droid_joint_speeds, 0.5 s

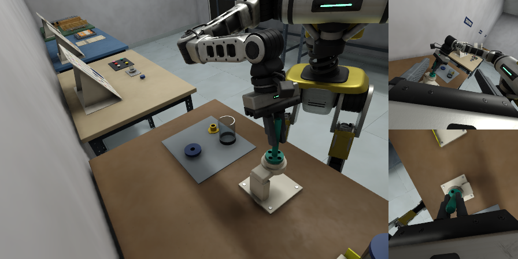R joints 77 28 -73 99 -105 84 16, 483 -40 180, 20 25 -95, 78 -62 0, 13. L joints 29 29 19 114 -65 93 -23, 380 196 385, 14 -99 -7, -98 -15 13, 110. Torso joints 422. Base. Camera 892 49 545, -62 -49 -61, -52 84 -15

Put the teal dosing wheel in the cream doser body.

[-0.06, 0.01, -0.03, 0.00, -0.05, -0.06, -0.01, 1.00, 0.00, 0.00, 0.00, 0.00, 0.00, 0.00, 0.00, 0.00, 0.000, 0.000, 0.000, 0.000]
